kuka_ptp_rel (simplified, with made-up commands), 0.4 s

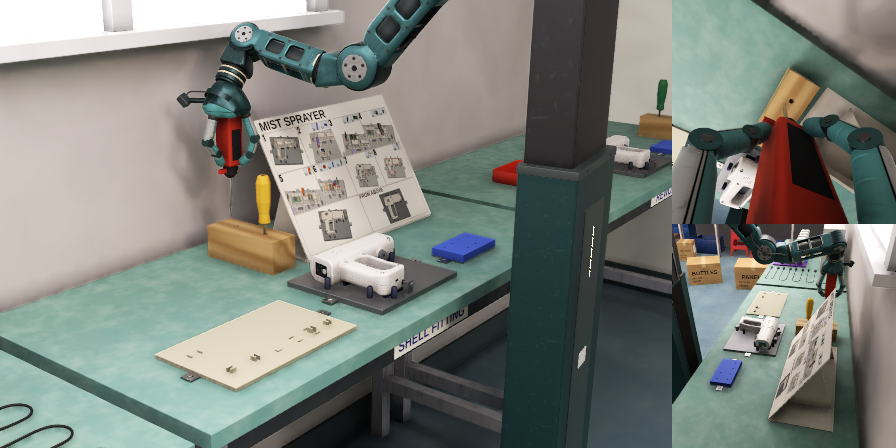R joints -5 32 72 38 -93 108, 563 106 224, 0 -1 -100, -13 -99 1, 38, tips 0 -22 150, 26 15 152, -25 15 152. Torso joints 820. Base. Camera -594 1586 674, 49 -82 -30, -86 -52 0

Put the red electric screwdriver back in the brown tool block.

PTP_REL {A1 0.98, A2 -0.55, A3 0.00, A4 -0.29, A5 -0.02, A6 -1.34}
GRIP(23.2)
